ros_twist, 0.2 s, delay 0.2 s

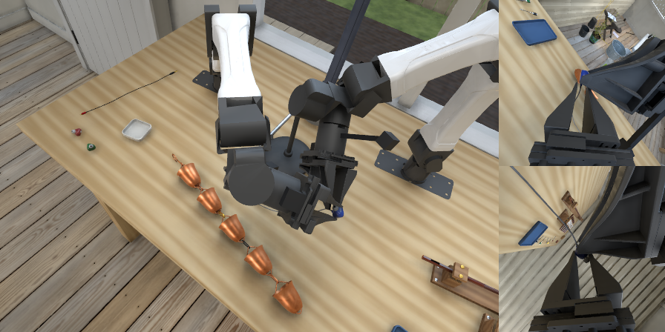R 399 150 192, -26 93 -27, -79 -5 61, 21. L 382 145 184, 79 28 -54, 51 -80 32, 16. Camera 700 129 672, -52 -25 -82, -51 86 5

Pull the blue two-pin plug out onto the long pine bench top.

right_twist: {linear: {x: 0.000, y: 0.000, z: 0.000}, angular: {x: 0.00, y: 0.00, z: 0.00}}
right_gripper: {position: 0.017}
left_twist: {linear: {x: 0.011, y: 0.005, z: 0.002}, angular: {x: -0.01, y: -0.02, z: 0.01}}
left_gripper: {position: 0.016}
